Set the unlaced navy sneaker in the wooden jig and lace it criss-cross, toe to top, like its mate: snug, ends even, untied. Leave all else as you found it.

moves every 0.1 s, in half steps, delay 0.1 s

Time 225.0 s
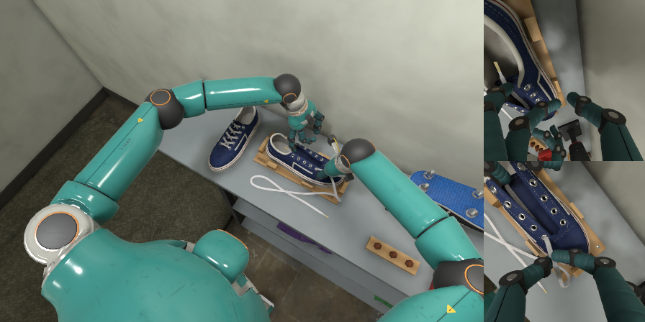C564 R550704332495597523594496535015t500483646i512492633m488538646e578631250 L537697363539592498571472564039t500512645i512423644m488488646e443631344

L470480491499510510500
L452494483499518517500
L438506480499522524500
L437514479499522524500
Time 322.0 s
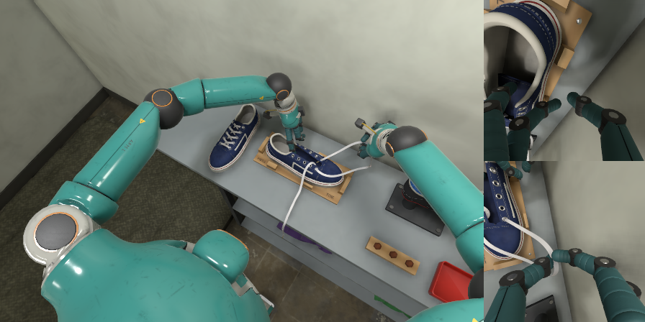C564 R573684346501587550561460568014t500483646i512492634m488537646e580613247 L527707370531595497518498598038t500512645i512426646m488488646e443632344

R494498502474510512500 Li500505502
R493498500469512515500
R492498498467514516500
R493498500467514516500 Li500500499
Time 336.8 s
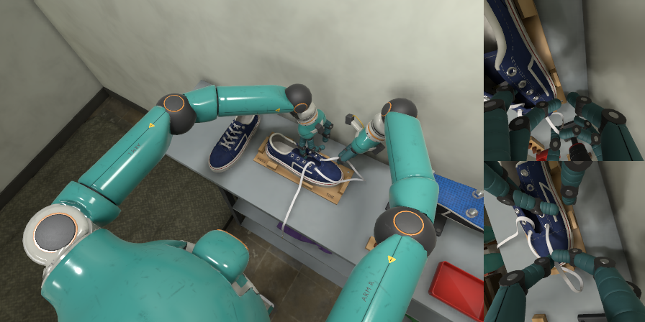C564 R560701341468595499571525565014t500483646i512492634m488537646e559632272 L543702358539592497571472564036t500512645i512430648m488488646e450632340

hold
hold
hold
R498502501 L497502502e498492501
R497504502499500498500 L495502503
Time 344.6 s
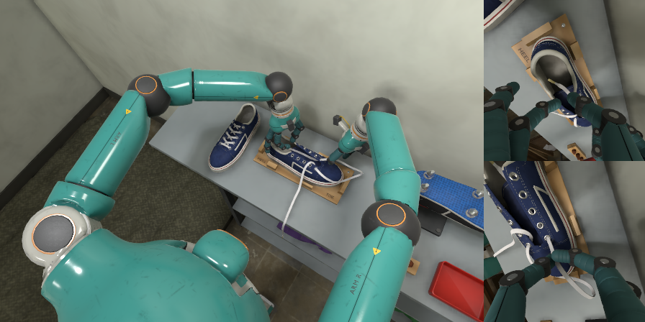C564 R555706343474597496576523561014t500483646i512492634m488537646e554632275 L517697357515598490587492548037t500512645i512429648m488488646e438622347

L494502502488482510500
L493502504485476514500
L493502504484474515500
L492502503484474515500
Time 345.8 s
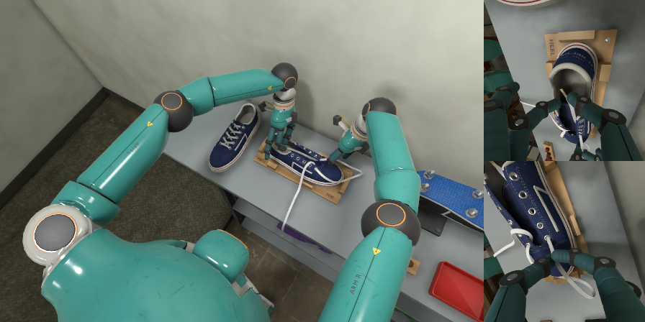C564 R555706343474597496576523561014t500483646i512492634m488537646e554632275 L513704358500595469560525576037t500512645i512429648m488488646e449631341

L500514500
L500512500
hold
hold
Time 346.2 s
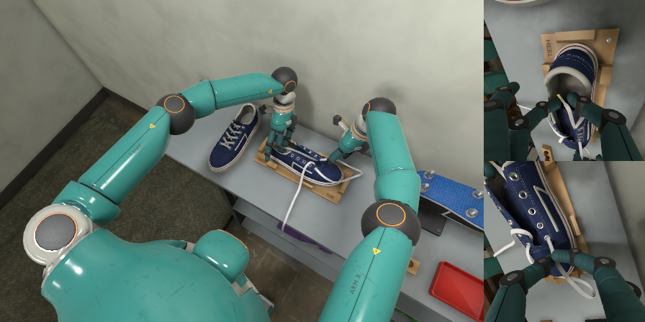C564 R555706343474597496576523561014t500483646i512492634m488537646e554632275 L513706357500595469560525576037t500512645i512429648m488488646e450633341

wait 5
L501498502
hold
hold
hold
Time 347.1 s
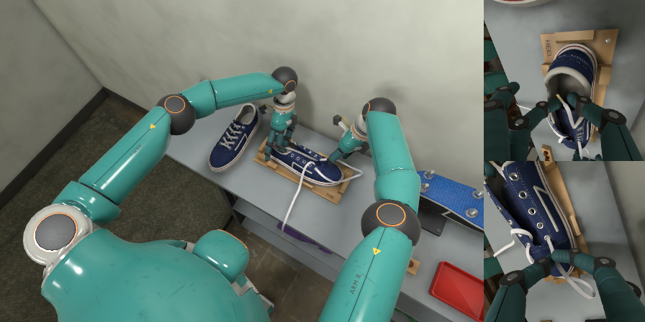C564 R555706343474597496576523561014t500483646i512492634m488537646e554632275 L513706358500595469560525576037t500512645i512429648m488488646e450632341

Lt500495499m500505499
hold
Lm500505499
Lt500498500
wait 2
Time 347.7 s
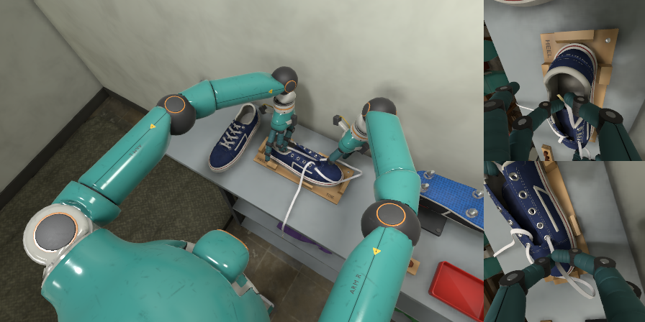C564 R555706343474597496576523561014t500483646i512492634m488537646e554632275 L513706358500595469560525576030t500508645i512429648m488493646e450632341

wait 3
Rt500496499
hold
hold
Rt500494500
Rt500494500
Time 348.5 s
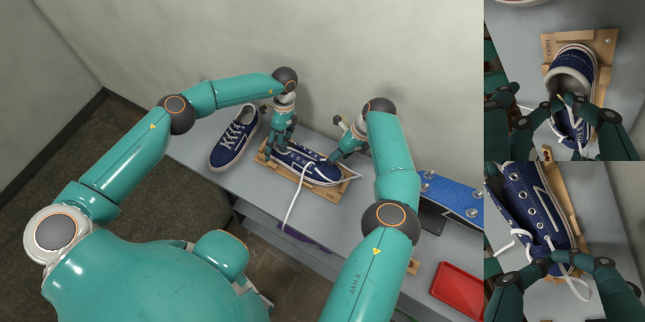C564 R555706343474597496576523561019t500479645i512492633m488537646e554632275 L513706358500595469560525576030t500508645i512429648m488493646e450632341

Rt500494500
Rt500493500
Rt500493500
hold
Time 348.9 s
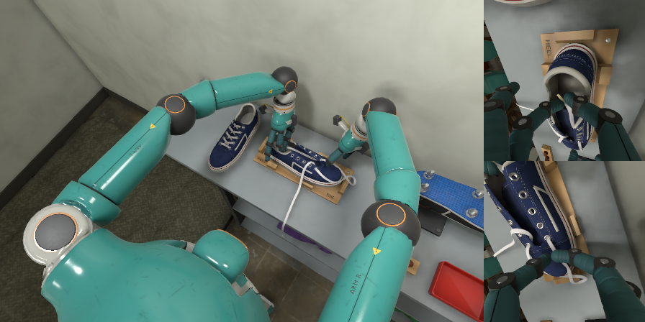C564 R555706343474597496576523561027t500471645i512492633m488537646e554632275 L513706358500595469560525576030t500508645i512429648m488493646e450632341

hold
hold
hold
R499494498
R497488495
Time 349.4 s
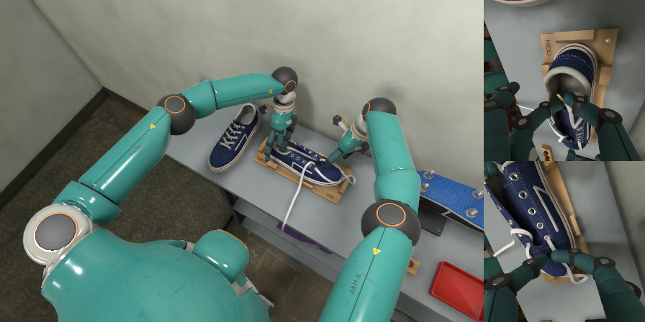C564 R555706343474597496576523561030t500468645i512492633m488537646e554632275 L513706358500595469560525576030t500508645i512429648m488493646e450633341

R498474494
R501462490
R506452484504502502500 L498498501
R512452478509504506500 L495498503
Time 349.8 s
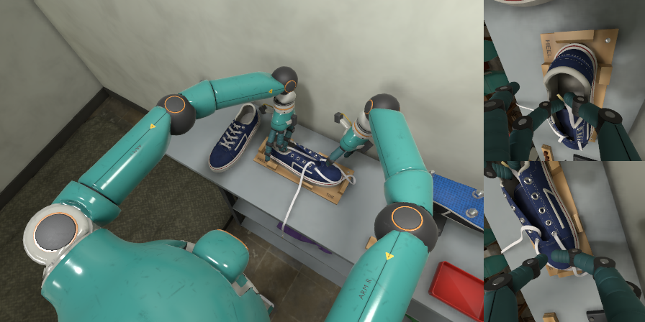C564 R555698341474597497576522561030t500468645i512492633m488537646e561626270 L513706358500595469560525576030t500508645i512429648m488493646e450632341

R513464475516504514500 L492496505
R508480471522506519500 L491494508
R505492471525508524500e565500420 L489494509
R503494472528508525500 L488492510
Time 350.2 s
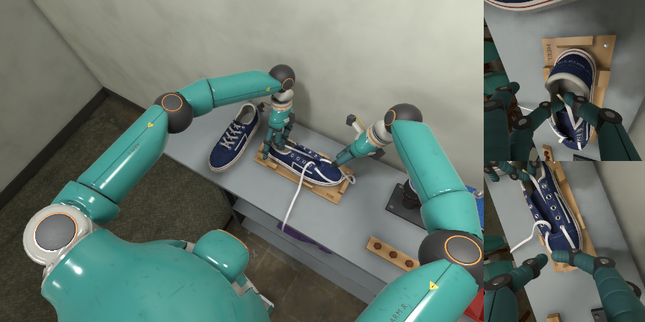C564 R557693335463592513576523561030t500468645i512492633m488537646e575623256 L511705359500595469560525576030t500508645i512429648m488493646e448632342

R501496471527508523500 L488490510
R501496471526508522500 L489486509
R502496477521506518500 L490482506
R503498486512504511500 L490478506
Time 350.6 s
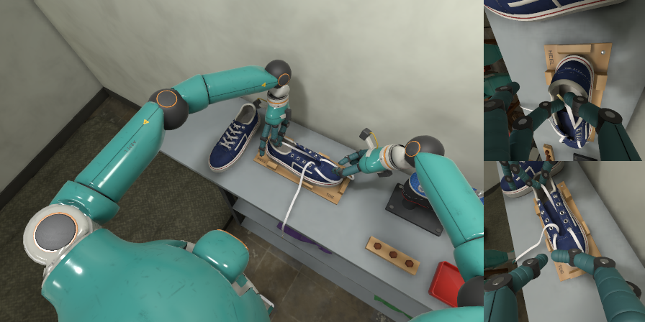C564 R557691330451581531576523561030t500468645i512492633m488537646e584627240 L509702361500595469560524576030t500508645i512429648m488493646e445630344

R501498494506502506500 L488474508
L488474508
L490480506
L493486504
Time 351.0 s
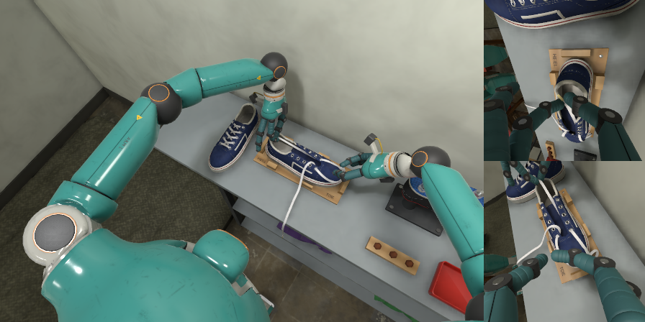C564 R557691329449579534576523561030t500468645i512492633m488537646e585627238 L506697363500595469560524576030t500508645i512429648m488493646e442627345

R500502500
hold
hold
hold
hold
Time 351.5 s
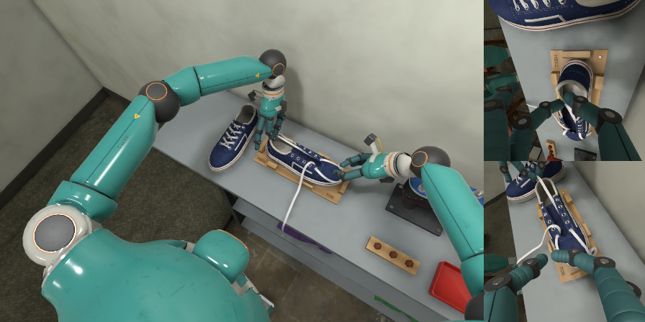C564 R557691329449579534576523561030t500468645i512492633m488537646e585628238 L506696363500595469560525576030t500508645i512429648m488493646e442626345

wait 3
L497492502
L490482504503502501500
L483468504508504502500
L478460500515506505500
L478452495521510508500
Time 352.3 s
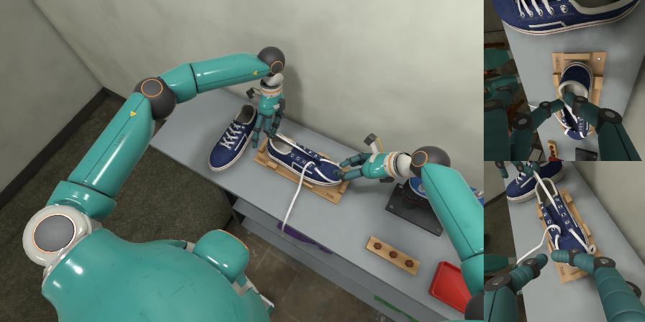C564 R557691329449579534576523561030t500468645i512492633m488537646e585627238 L504691364499596473561522576030t500508645i512429648m488493646e438621347

L477448491525512510500
L477446486526514512500
L477446486526514512500
L478450488525514510500
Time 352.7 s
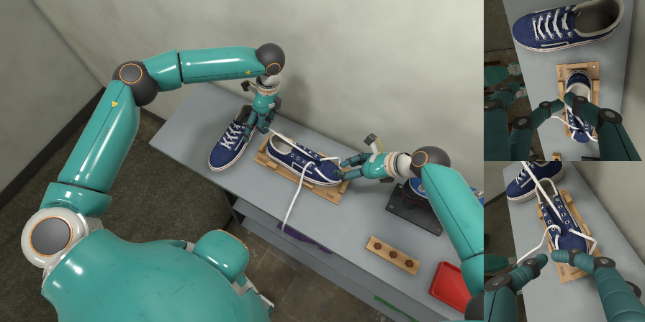C564 R557691329449579534576523561030t500468645i512492633m488537646e585628238 L499680362490599493567512573030t500508645i512429648m488493646e433608347

L478454488523512509500
L479462492518508510500e492456491
L481468496512506507500
L481476500507504503500
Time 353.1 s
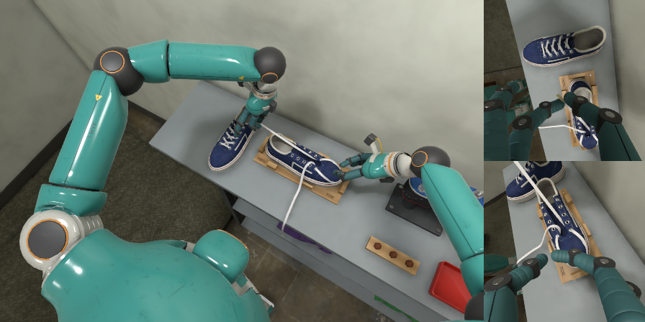C564 R557691329449579534576523561030t500468645i512492633m488537646e585628238 L494671360484598509572505569030t500508645i512429648m488493646e430599346

L481482503
L482486505
L486488504
L492492503
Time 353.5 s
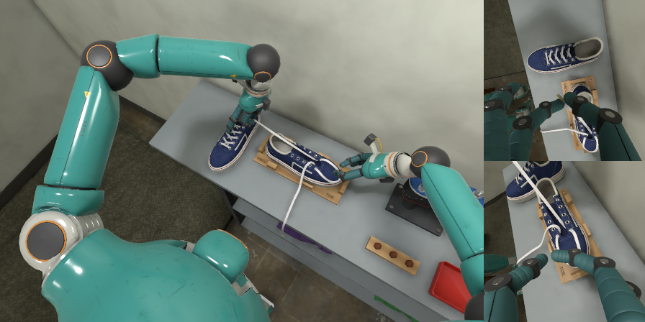C564 R557691329449579534576523561030t500468645i512492633m488537646e585628238 L490667361483598511573505569030t500508645i512429648m488493645e426597346

L494494502
hold
hold
hold
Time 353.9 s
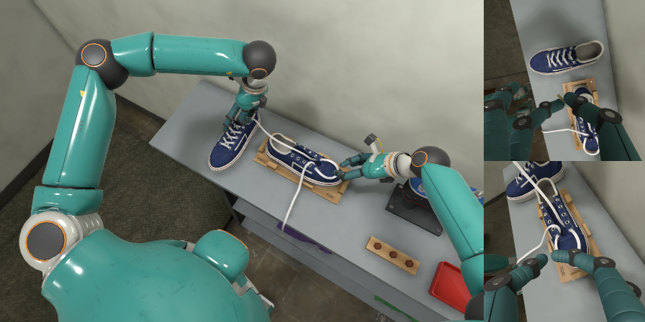C564 R557691329449579534576523561030t500468645i512492633m488537646e585628238 L489666361483598511573505569030t500508645i512429648m488493645e426597346

hold
hold
hold
hold
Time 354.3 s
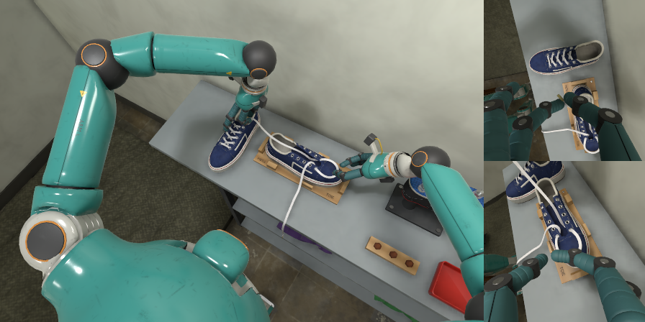C564 R557691329449579534576523561030t500468645i512492633m488537646e585628238 L489666361483598511573505569030t500508645i512429648m488493645e426597346

hold
hold
L492492503
L482484505
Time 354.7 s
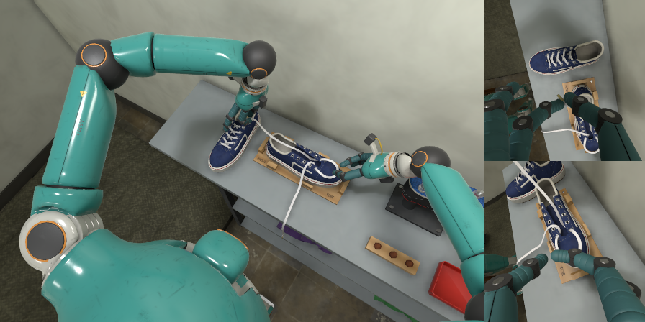C564 R557691329449579534576523561030t500468645i512492633m488537646e585628238 L489666361483598511573505569030t500508645i512429648m488493645e425596346

L466472510
L454462513
L445454514
L441452516
